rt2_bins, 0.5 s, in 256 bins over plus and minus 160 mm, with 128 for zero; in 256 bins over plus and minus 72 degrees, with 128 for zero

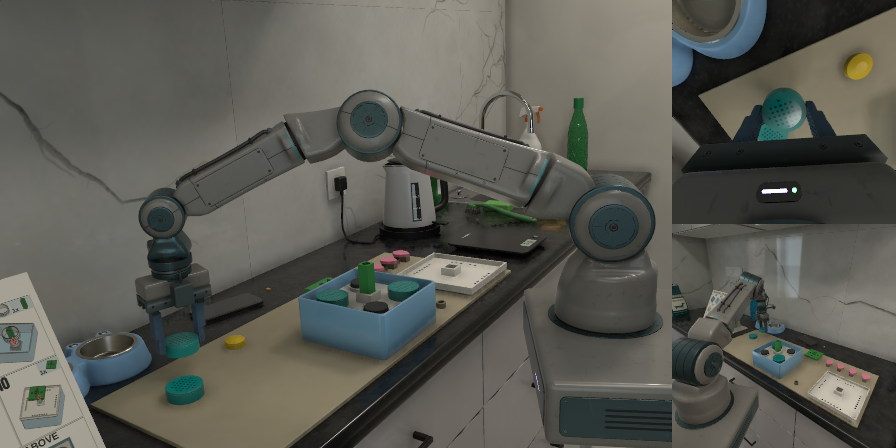R 743 71 72, 4 -3 -100, -67 -74 0, 59. Base. Camera 260 975 506, 21 -95 -25, -98 -20 -7

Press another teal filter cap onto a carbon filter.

0 41 93 149 128 128 111 146 128 128 128
